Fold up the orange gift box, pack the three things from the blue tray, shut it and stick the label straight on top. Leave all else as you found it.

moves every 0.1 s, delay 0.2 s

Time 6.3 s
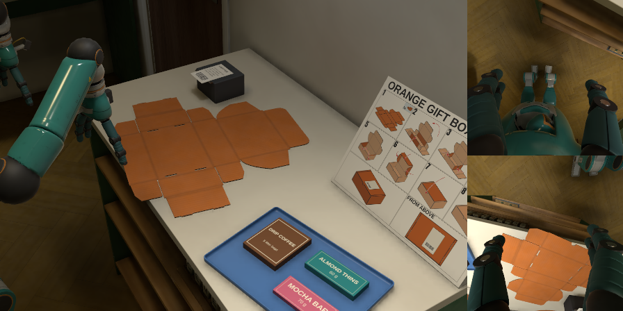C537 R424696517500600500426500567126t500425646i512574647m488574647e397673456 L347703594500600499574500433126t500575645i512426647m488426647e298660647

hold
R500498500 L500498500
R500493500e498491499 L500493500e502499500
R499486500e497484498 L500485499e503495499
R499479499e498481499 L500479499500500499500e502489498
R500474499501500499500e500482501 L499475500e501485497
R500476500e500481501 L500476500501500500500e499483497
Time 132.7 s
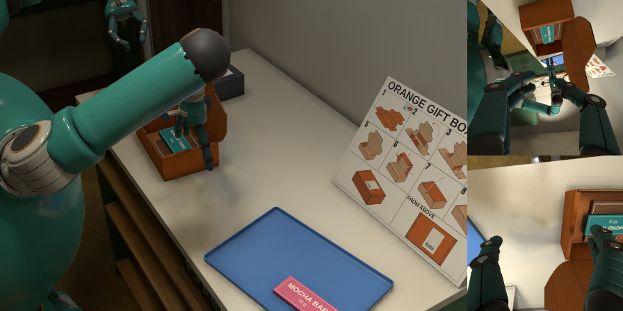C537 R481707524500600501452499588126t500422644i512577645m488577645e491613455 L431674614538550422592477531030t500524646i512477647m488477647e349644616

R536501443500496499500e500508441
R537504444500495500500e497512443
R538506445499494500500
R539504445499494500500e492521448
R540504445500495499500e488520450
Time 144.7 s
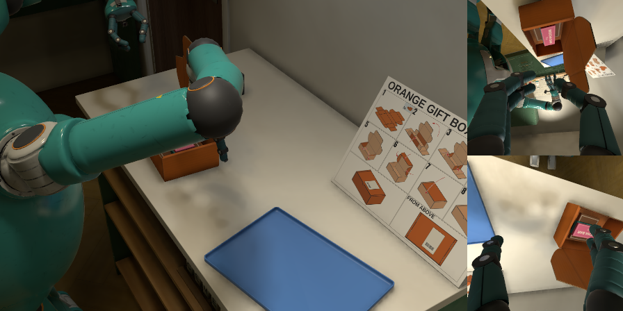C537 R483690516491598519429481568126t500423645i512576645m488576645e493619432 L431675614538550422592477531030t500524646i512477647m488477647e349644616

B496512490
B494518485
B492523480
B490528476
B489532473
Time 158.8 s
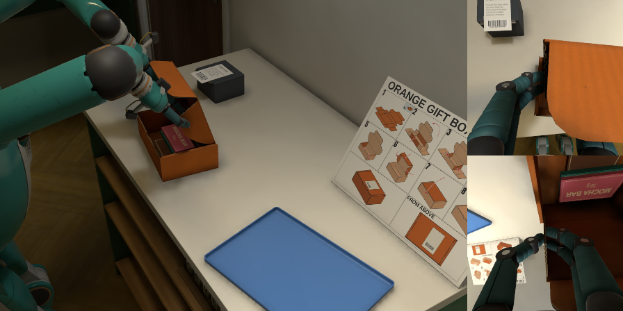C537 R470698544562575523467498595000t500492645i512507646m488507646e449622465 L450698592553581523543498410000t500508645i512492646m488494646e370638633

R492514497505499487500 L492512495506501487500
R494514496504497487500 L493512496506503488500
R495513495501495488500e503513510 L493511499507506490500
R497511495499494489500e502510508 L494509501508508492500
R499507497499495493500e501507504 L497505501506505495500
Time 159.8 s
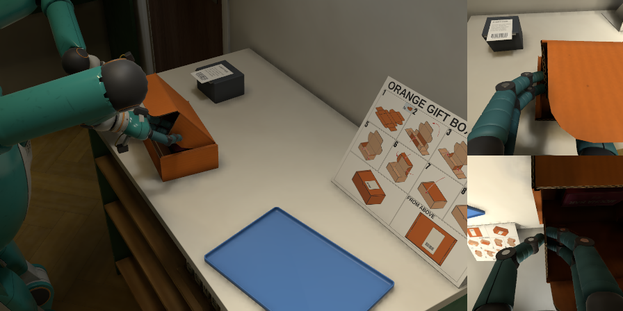C537 R466706541578552534459501591000t500492645i512508646m488507646e451630471 L445706591574560529535502406000t500508645i512492646m488495646e368647636

R499501499501500500500t500504498i500498499m500497499
R498501499501500500500t500499500i500501500m500501500
R498502499t500498500i500502500m500502500
R496502498499500502500t500497500i500503500m500503500
R493501497498500504500t500497500i500504500m500504500
R488500495496500508500t500489499i500511500m500511500
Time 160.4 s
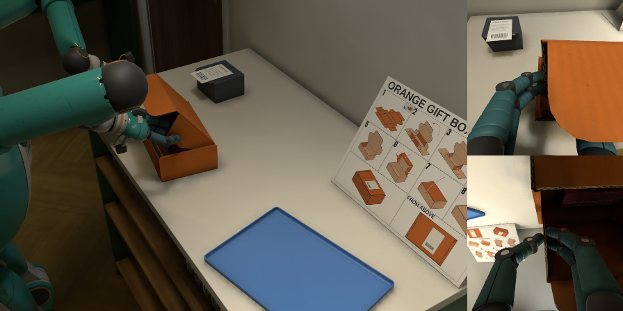C537 R464706540578552535459500591002t500489645i512509646m488509646e451631470 L445705591574560529535502406000t500508645i512492646m488495646e368646636

R485501493494500512500t500478499i500519500m500519500
R484501490492500516500t500479500i500519501m500520501
R487501486491501520500t500487500m500514500
R499498473494502520500t500496500i500507500 L500501500
R512492462499505518500m500503500e490485442
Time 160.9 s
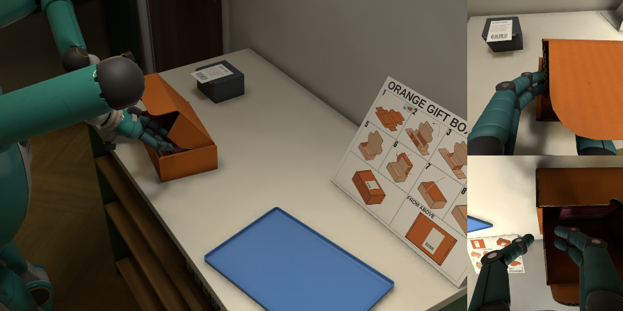C537 R457707536564571528459500591043t500468645i512528647m488528647e450625464 L445705591574560529535502406000t500508645i512492646m488495646e368646636

R519481464504514518500e485483445
R521469476508524520500
R519462491510529520500
R516460502511531520500
R511459513511532520500
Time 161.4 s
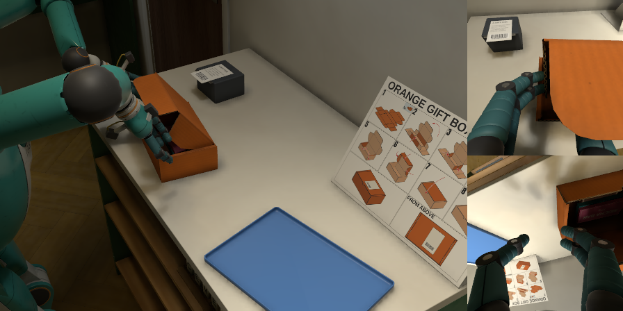C537 R463698521541589521487483598050t500466645i512533646m488533647e443617439 L445705591574560529535502406000t500509645i512492646m488495646e368646636

R507461522510532519500
R500472535506533518500e504489537
R494486545500533518500e505488558
R490497554495533518500
R488501558492533517500
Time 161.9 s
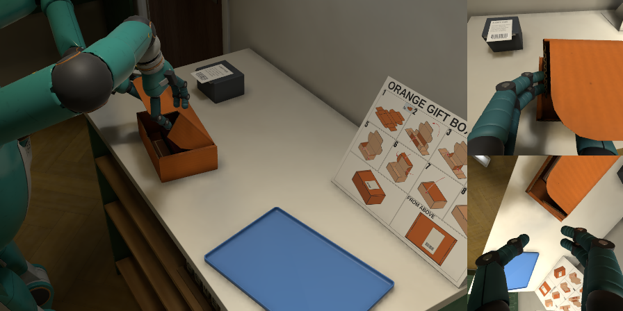C537 R466679533519596519552474581050t500466645i512533646m488533647e443611453 L445706591574560529535502406000t500508645i512492646m488495646e368647636

R488505558491532517500
R488506553493529516500
R491512536496518512500
R495517518499507508500
R498519507501502506500e502513509
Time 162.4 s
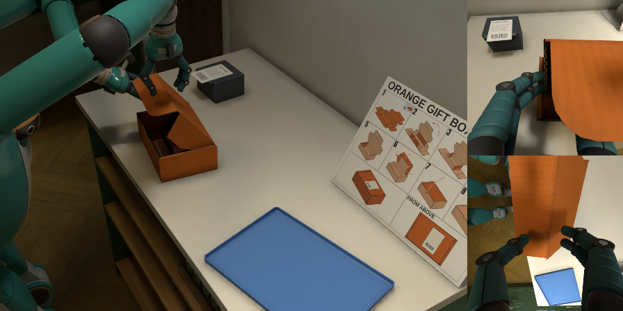C537 R458680562492600502591507540050t500466645i512533646m488533647e442619490 L445706592574560529535502406000t500509645i512492646m488494646e368646636

R498519504501501505500
R499512503501500503500
hold
R500502501
Rt500501501
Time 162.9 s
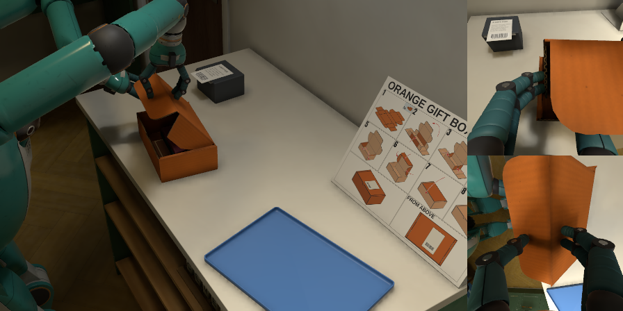C537 R457688565482598502592516537050t500465645i512533646m488533647e443624494 L445706591574560529535502406000t500509645i512492646m488494646e368647636

Lt500492497i500507497m500508497
L499500500498501500500t500497499i500502499m500503499
L498500499497502500500t500501500i500499500m500499500
L497500499t500502500i500498500m500498500
L496500499t500503500i500497500m500497500
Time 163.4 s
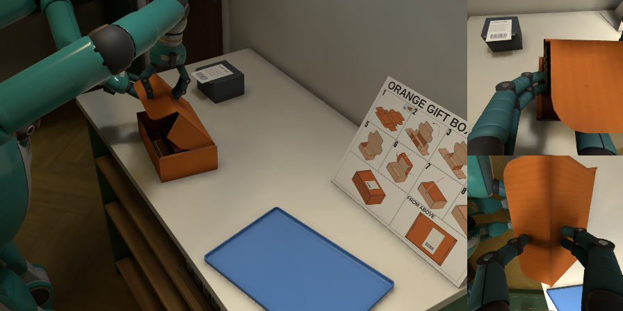C537 R457688565482598502592516537051t500465646i512533646m488533647e443624494 L445706591575560528534501406000t500510645i512491646m488493647e367647637

L495500498499500501500t500504500i500496500m500497500
L492500497499500503500t500514500i500488500m500486499
Rt500502499 L487501495498500506500t500514500i500488500m500484498
L483502495497500509500t500509500i500492500m500486498
L481503497496500512500m500495500
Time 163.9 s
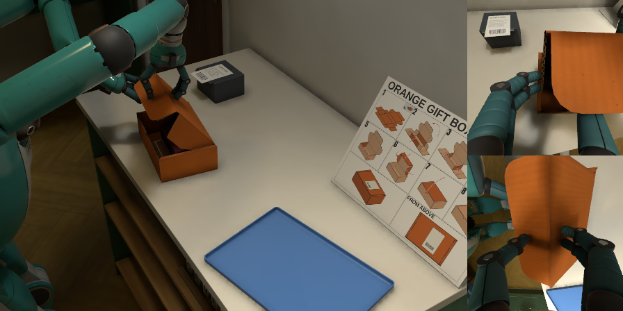C537 R457689565483598502592515537050t500466646i512533646m488533647e443624494 L441706590572564526533500406024t500522645i512481646m488481646e366646637

L481502502494501515500i500499500m500500501
L483500518489507517500m500502501
L487497534483513517500
Rt500500501 L495494540478511514500
L504494539476506511500m500501500e463500510
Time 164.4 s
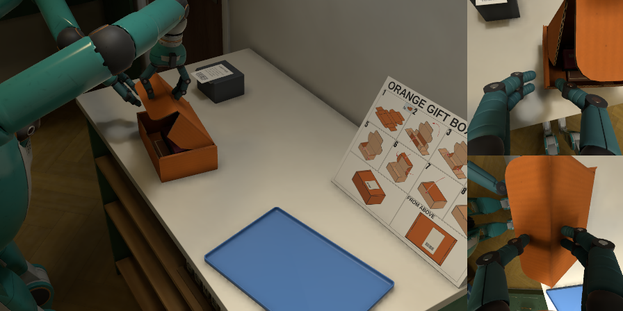C537 R457689565483598503592515537049t500467645i512533646m488533647e443624494 L431707595553584506524492403031t500525645i512477646m488476647e350638644

Rt500499500 L514498535475503509500e482517507
Rt500499500 L526506530475503507500e504530504
L535514524476504504500
L539520517479504502500
L542520513482504500500
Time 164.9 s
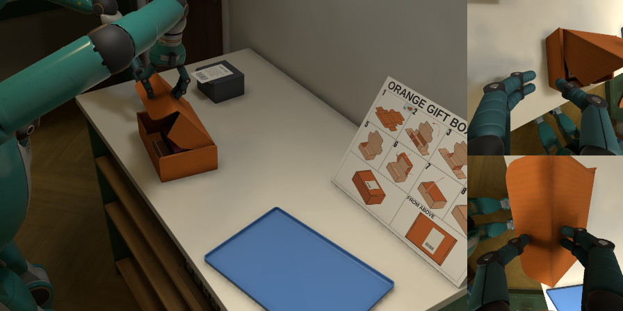C537 R457689565483598502592515537049t500466646i512533646m488533647e443624494 L440708612539584462520452415030t500525645i512477646m488477647e345648647

L538520509485503499500
L531517506488502499500
L526513505491501499500
L525513504492501499500
L526513500493501499500
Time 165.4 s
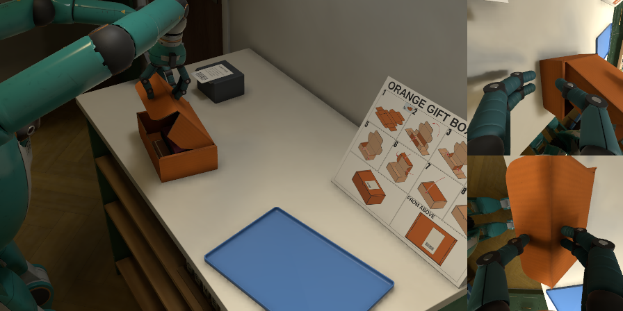C537 R457689565483599502592515537050t500466646i512533646m488533647e443624494 L459716616537569438514430430030t500525645i512477646m488477647e365665638

L532514486496501498500
L536513472499500497500
Rt500499500 L531511464501500498500
L524508461501500500500
L517505462500501502500
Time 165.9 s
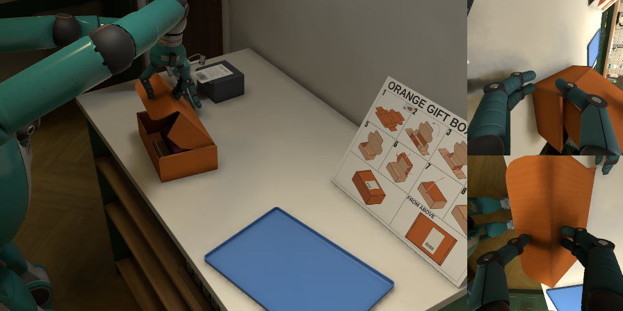C537 R457689565483598502592515537050t500466646i512533646m488533647e443624494 L475723606538563432510424435030t500525645i512477646m488477647e384672619

L512504466499501503500
L505501475499501504500
L499499485499501504500
L498498494499501503500
Rt500500499
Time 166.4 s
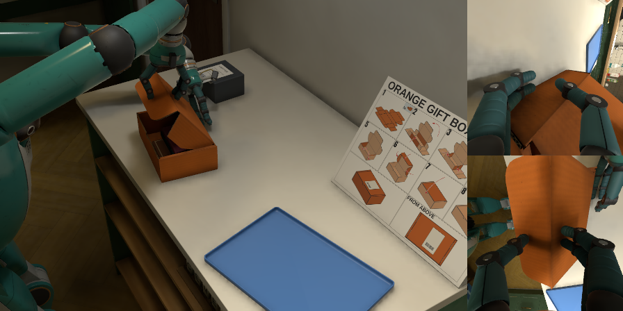C537 R457689565483598502592515537050t500465646i512533646m488533647e443624494 L480724590533564431513424436030t500525645i512477646m488477647e390673611

L500500500
Rt500501500
hold
R499502500501500498500
R494509498504501489500 L500499499
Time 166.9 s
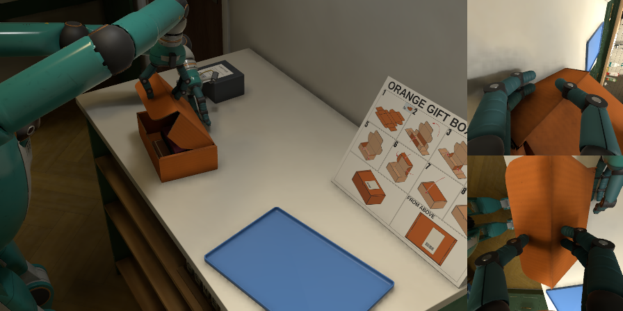C537 R457689565483598502592515537050t500466645i512533646m488533647e443624494 L480724589532564430514424437030t500525645i512477646m488477647e391672610

R488516497507501481500 L499499498
R484519497509501478500 L499498498
R487521498509500480500m500500499e492477491 L499499499
R493521499507500483500 L499499499
R498520500506500487500 L500500499
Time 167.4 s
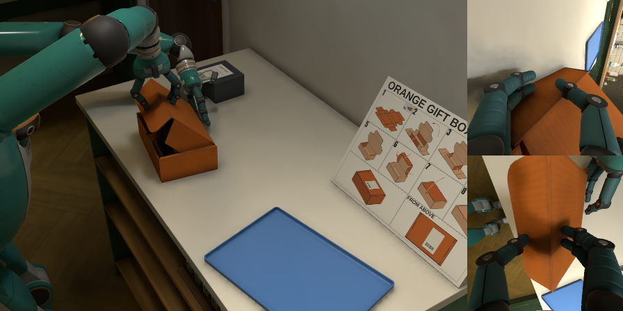C537 R452696564514598514591481536050t500466645i512533646m488533647e441614486 L480723588532564430514424437030t500525645i512477646m488477647e390672612

R500520500504500491500
R501518500503500492500
R500516500503500492500 L500499500
R498514499504500491500m500499501e491495512
R496513498504501490500 L500500500500500500500
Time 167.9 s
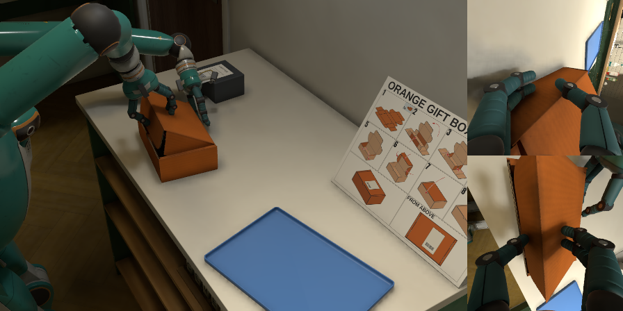C537 R452706565533592522586461534051t500465645i512533646m488533646e438611490 L479723588532564430514424437030t500525645i512477646m488477647e390672612

R497508498503501492500
hold
R502501500500500499500
hold
Rt500502500m500498500
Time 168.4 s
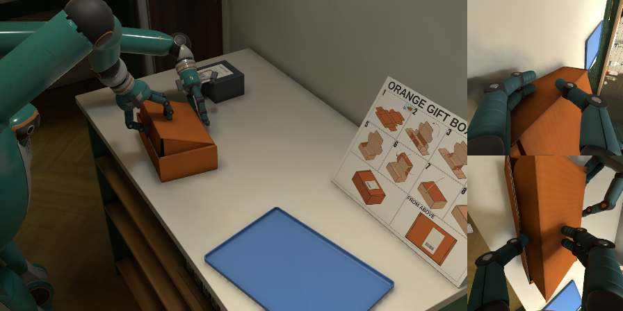C537 R451709564542587526581451532052t500465645i512533646m488534647e435610493 L479723588531564430514424437030t500525645i512477646m488477647e390672611

R502499501498500504500
R502496502495500511500t500503501
R501496501494501516500m500497500
R500499501493501518500
R498503500493500517500
R497506500494499516500t500500499
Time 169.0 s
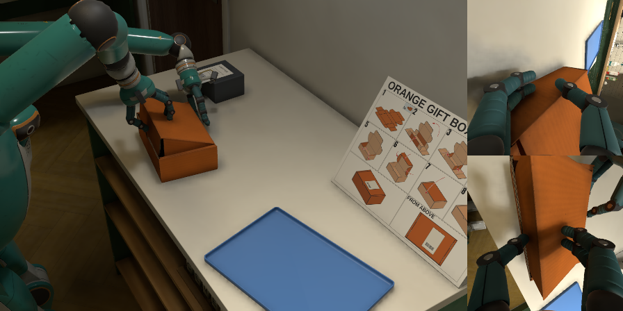C537 R451708564527594519588468534050t500466646i512533646m488534647e439613490 L479723588531564430514424436030t500525645i512477646m488477647e390672611

R497507500495500513500t500499499
R497508500496500511500t500498499m500496499
R497509499497500509500
R497510499498500507500m500495499
R497510499
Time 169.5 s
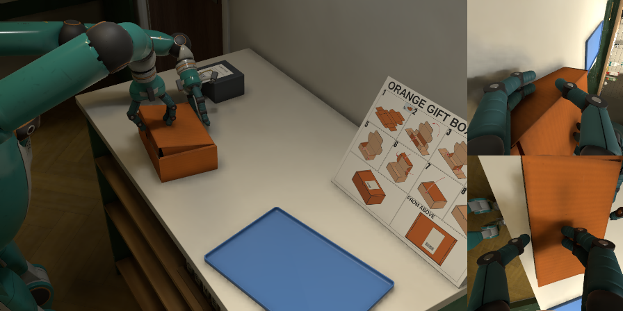C537 R449710564505599511593492536050t500467645i512533646m488535647e443622490 L479723588531564430514424436030t500525645i512477646m488477647e390672612

R498510500499500503500m500496500e501506504
R499507500
hold
R499502499
hold
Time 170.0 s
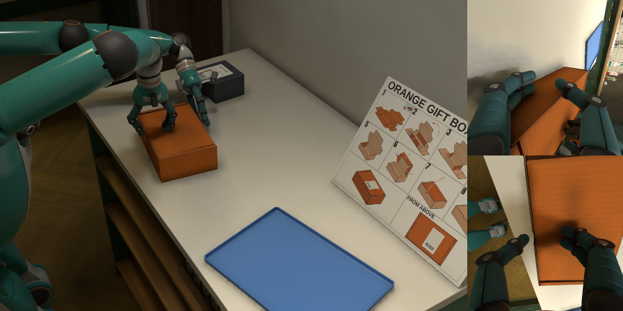C537 R448715564498600508593499536050t500466645i512533646m488532646e445626491 L479723588531564430514424436030t500525645i512477646m488477647e390672612

hold
R500492499499501501500t500505500i500495500m500494500 L500486513
R501482499499502501500m500495500 L500473525499498499500
R503482500500504501500t500505500i500495500m500496500 L498474524498494497500
R504491500500506502500t500501500i500499500m500500501 L494485516497490497500
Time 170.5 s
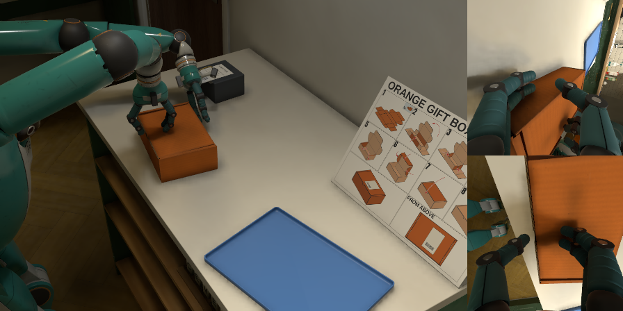C537 R449711563497600508594500535043t500469645i512530646m488528646e444624490 L480717593533564430514424437030t500525645i512477646m488477647e389669614

R505495500500507502500t500504499i500497499m500497499 L493490513497488496500
R506494500500507501500t500502500i500498500m500499500 L493488512497488495500e467496533
R506495499500507501500t500504499i500497499m500497499 L493489511496488495500e470495527
R506495499500507501500t500500501i500499501m500501501 L493489511496488495500e472497522
R509495499500511502500t500504500i500497500m500497500 L491489515495484494500e464499525
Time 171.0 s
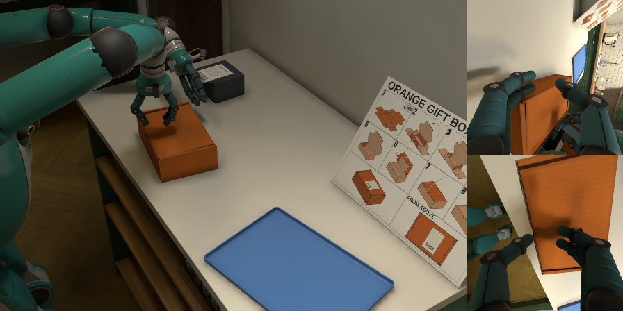C537 R451707563496600509597502525036t500473645i512527646m488525646e445623489 L477710601550558435520420444030t500525645i512477646m488477647e376668629

R514492499501518503500t500499501i500500501m500501501 L487486523494475491500e451498529
R516491498501522504500m500501500 L483486527492469489500
R517489498501522503500 L483486525492470488500
R516493498500521503500 L485495521492473489500
R517494498500521504500e499497500 L487498520492474489500e486472507
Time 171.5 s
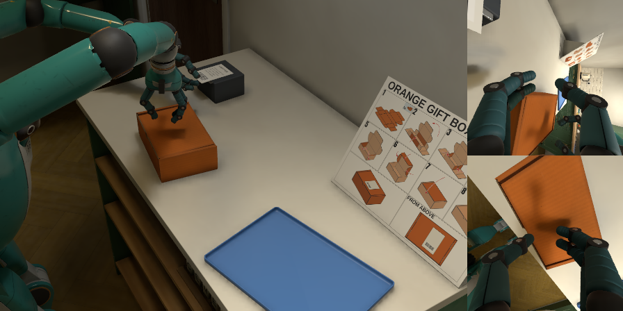C537 R458702562494599512599508491036t500473646i512526647m488526647e445622486 L470703614584540462528410466030t500525645i512477646m488477647e349663645

R519492498500524504500 L487499524491471488500e490485504
R522490498500529505500 L484505531491465487500e493506502
R525488497501532505500 L483511532491464487500e499520499
R526488497501534505500 L485517529492466488500
R521490497500527504500 L490514520494475491500
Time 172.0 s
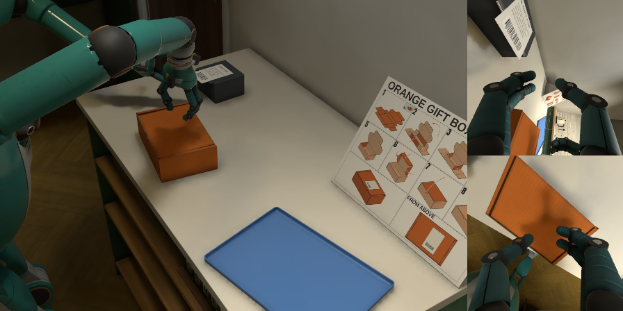C537 R469697561492598517582516445036t500473646i512526647m488526646e445621485 L462705629598517512518402495030t500525645i512477646m488477647e344660647

R510497499500512502500 L495508509
L500500503500497498500
R499500500500500500500
L501500499500500500500
L502504502t500499500
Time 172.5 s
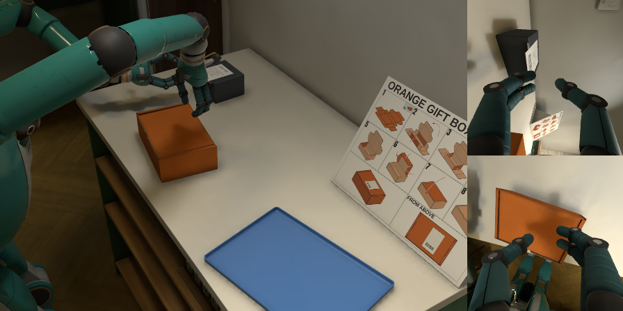C537 R474695560492598519565519427036t500473646i512526647m488526646e445621485 L459708635594510533510401503030t500525645i512477646m488477647e346667645

L506511505500499500500t500496499i500503499m500503499
L508516507t500497500i500503500m500503500
L509517507500499500500t500497500i500502500
L506514506500499500500t500493498i500506499m500506499
L502507503500499500500t500498500i500501500m500501500
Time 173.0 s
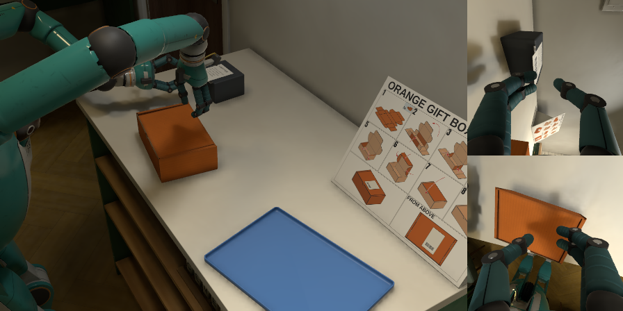C537 R475695560492598519565519427036t500473646i512526647m488526646e445621485 L462714638593510534510401504025t500521645i512480646m488479646e349671644

L500501501t500494499i500505499m500505499
Lt500503502i500498501m500498501
Lt500503501m500498501
L505503500t500497501i500503501m500503501
L513508501t500495500
L518509502i500505500m500505500
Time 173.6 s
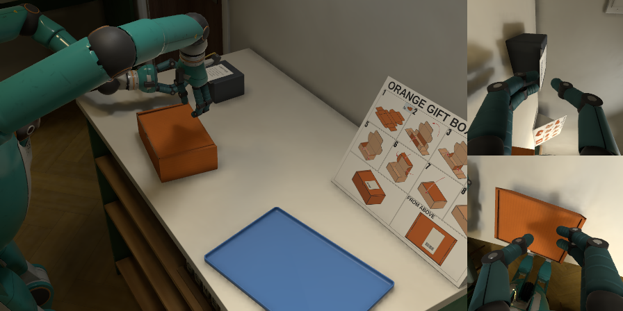C537 R474695560492598519565519427036t500473646i512526647m488526646e445621485 L463716639593510535510401504021t500519645i512481646m488481647e350673643

L517507504t500495500i500505500m500506500
L514504505t500495500i500505500m500506500
L509502503t500495500i500505500m500506500
L504501502t500495500i500506500m500506500
Lt500501500i500506500m500506500
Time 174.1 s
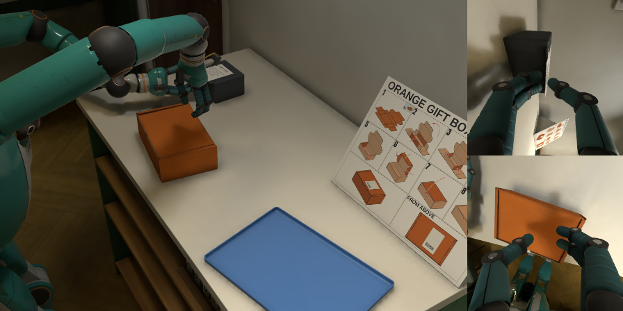C537 R475695560492598519565519427036t500473646i512526647m488526646e445621485 L471720641593510535510401504005t500511645i512489647m488489647e356676640

L501501500t500499499i500501499m500501499
Lt500496498i500501498m500502498
Li500500499
Li500501500
hold
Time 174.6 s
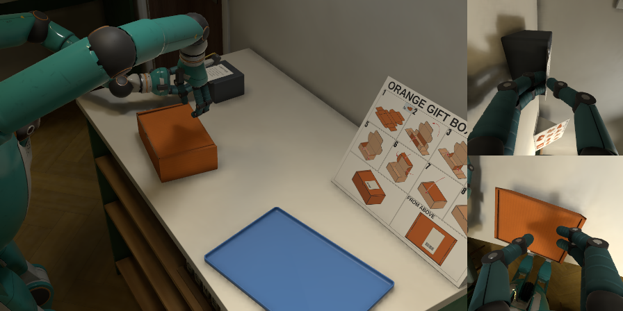C537 R474695560492598519565519427036t500473646i512526647m488526646e445621485 L472720641593510535509401504000t500509645i512494646m488494646e356676639

L500499500
L500496500
L499490500
L498482500m500503499
R500499500 L498474500e496480507
L497467499i500503498e496475508
L497466495500501501500
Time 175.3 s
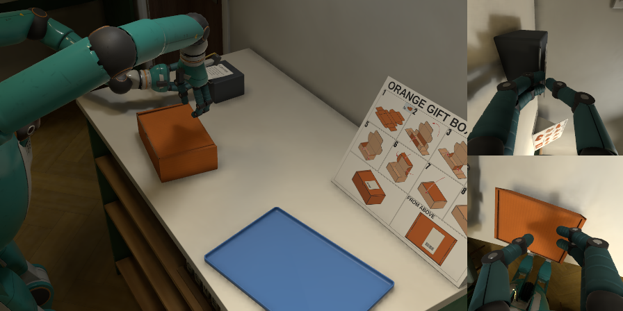C537 R475695560492598519565519427036t500473646i512526647m488526646e445621485 L471714641593510535510401504000t500508645i512493647m488494646e355671641

L495470486499501502500
L493476472498502503500i500502499
L491486457498503505500
L489491448497503506500
L488493444497504506500
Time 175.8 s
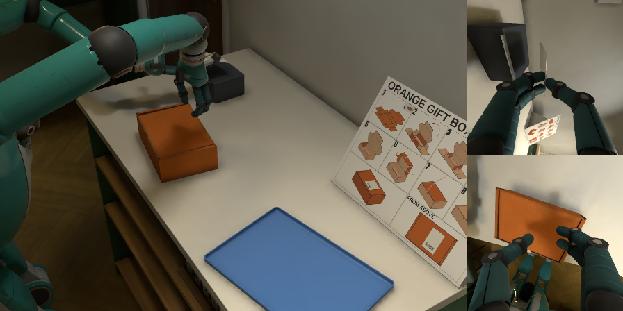C537 R475695560492598519565519427036t500473646i512526647m488526646e445621485 L469700634593513533512401505000t500508645i512493646m488494646e353661644

L488493444497504506500e517490492
L489494444497504506500
L490496447497504506500
L490500451497503506500
L491500456497503505500
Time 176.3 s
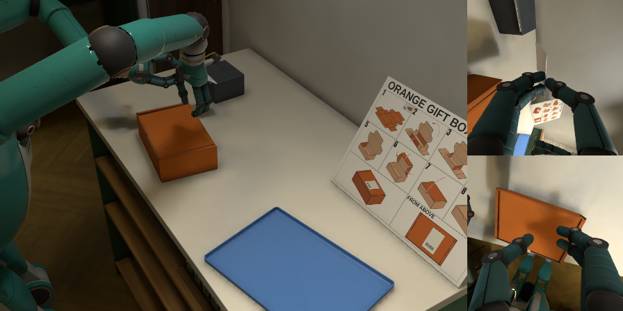C537 R475694560493598519565519427036t500473646i512526647m488526646e445621485 L463696604593525526524403509000t500508645i512493646m488494646e361656641

L491501457497503505500
L491503458498503505500
L492503458498503505500
L492503458497503505500e524501479
L492503459497503505500e524501478
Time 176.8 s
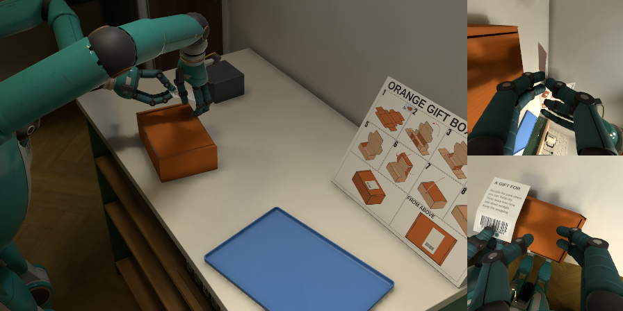C537 R475695560492598519565519427036t500473646i512526647m488526646e445621485 L457697576591537518535407512000t500508645i512493646m488494646e376658631

L493502468e519502482
L497501485499501501500
hold
L500500501
hold
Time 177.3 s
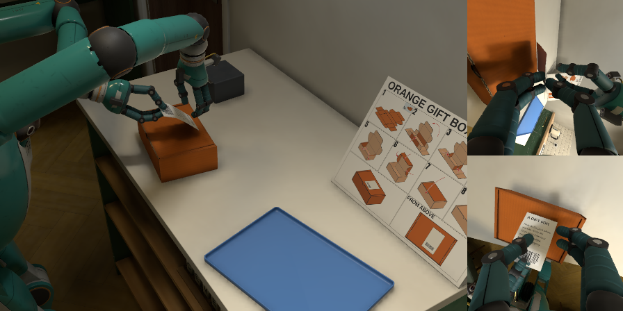C537 R475695560492598519565519427036t500473646i512526647m488526646e445621485 L454698561589543513541410514000t500508645i512493646m488494646e383658623

L500505500
L500513499
L499518499499500502500
L498516500498500505500
L497513500497500507500
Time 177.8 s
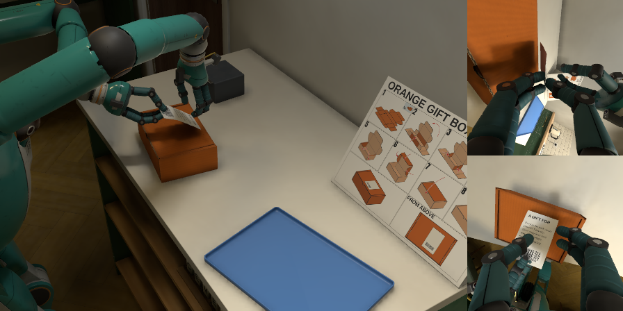C537 R475695560492598519565519427036t500473646i512526647m488526646e445621485 L454702561589543513541410514000t500508645i512493646m488494646e383661623

L497512499497500507500
L498512499497500508500
L498512499497500508500
L498511499497500508500t500499500
L498509499497500508500
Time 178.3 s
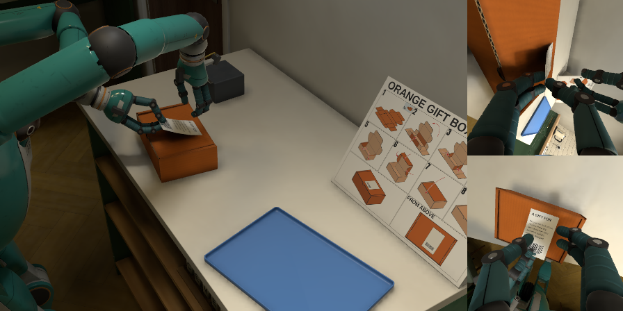C537 R475695560492598519565519427036t500473646i512526647m488526646e445621485 L452709560583555510553417519000t500508645i512493646m488494646e383662624

L498506500498500505500
L499503500
hold
hold
R498511505497505498500
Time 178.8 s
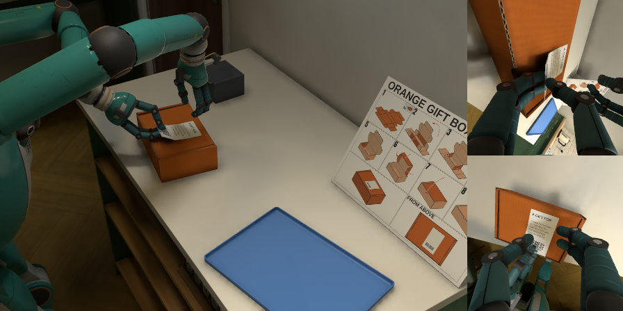C537 R475695560492598519565519427036t500473646i512526647m488526646e445621485 L451713560578563508560423522000t500509645i512493646m488494646e382662624

R496522510493509497500
R494526512491510497500
R495525512492511496500
R495526511492511496500
R495525510492510497500
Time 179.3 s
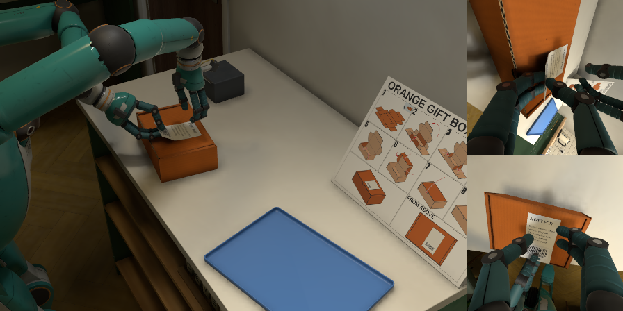C537 R473704564498599510556509418036t500473646i512526647m488526646e442625496 L451713560578563508560423522000t500509645i512493646m488494646e382662624

R497520506495506498500e492511520
R499514503
R500509500
R500508499
hold
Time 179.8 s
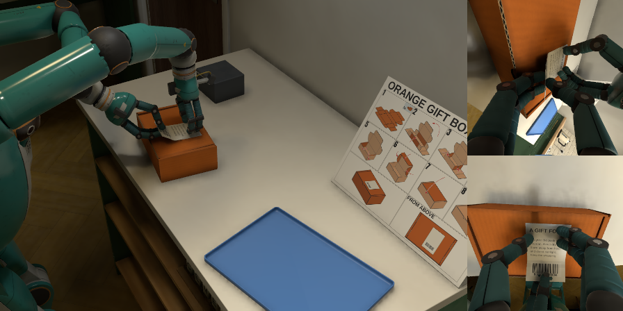C537 R472714568503600501546500411036t500473646i512526647m488526646e439630504 L451713560578562508560423522000t500509645i512493646m488494646e382662624

hold
Ri500501500
Rm500500501
R500506499 Li500501500
R500501499 L501498500t500499500m500501500
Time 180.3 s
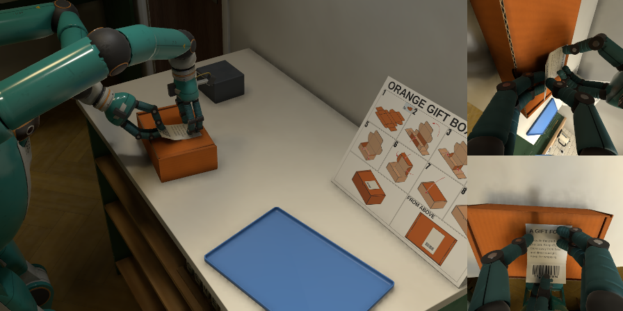C537 R472714568503600502546500411036t500473645i512526646m488526646e439630504 L451713560578563508560423522000t500509645i512493646m488494646e382662624

R499495499 Lt500501500i500499500m500499500
R494492497 Lt500502500i500498500m500498500
R488492495 L500498500t500504500i500496500m500496500
R484498493 L499498500t500505500i500495500m500495500
R485504494 Lt500505500i500495500m500492500
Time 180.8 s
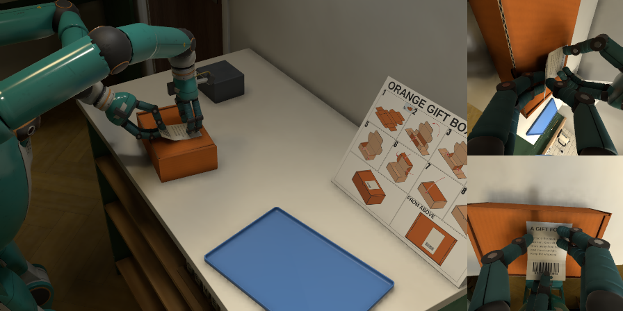C537 R470712567503600501546500411037t500472646i512526646m488526647e439627502 L452713560578562508560423522001t500510645i512492646m488492646e383662624

R491507496 L500500500500500501500i500496500m500493500
R497508499 Lt500502500m500494500
R500506500m500500499 Li500498500m500496500
R500504500
R500504500 Lm500501500
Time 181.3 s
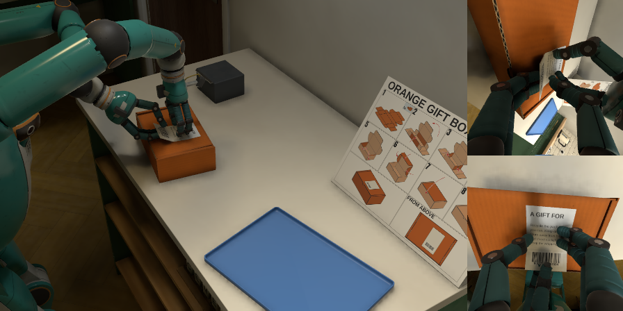C537 R465714565503600501546499411036t500472646i512526646m488526647e439625501 L452712560577563508560423522014t500516645i512485646m488484647e383662624

R500504500 Li500501500m500502500
Ri500499501
Lm500502500
L499499500
R500505500 L499499500
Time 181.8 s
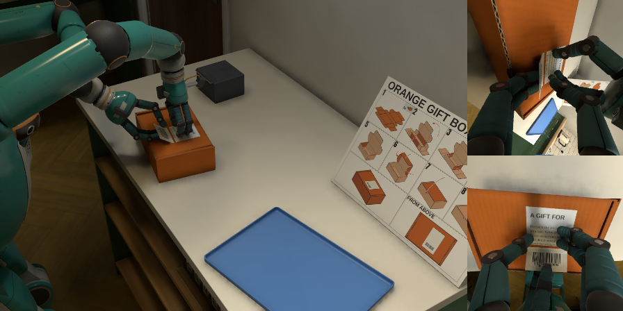C537 R465714565503600501546500411036t500473646i512527646m488526646e439625501 L451712560577563508560423522015t500516645i512484647m488484647e382662624

L498499500
L497500499
L495500498
Rt500500499 L494500498
L494500498
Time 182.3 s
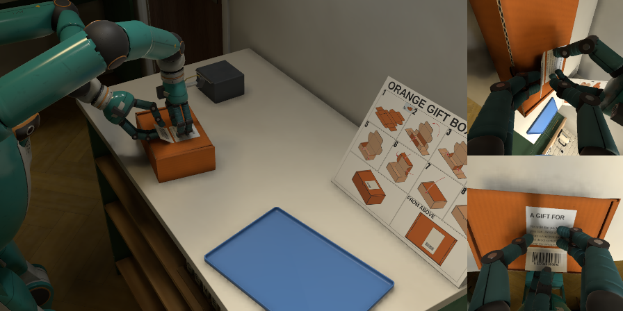C537 R465714565503600501546500411036t500473646i512526646m488526646e439625501 L450712559577563508560423522014t500516645i512485647m488485647e382662624

L493500497
L491500496
Rt500500501m500500501 L492500497
R500504500 L495500499
Ri500499500 L499500500
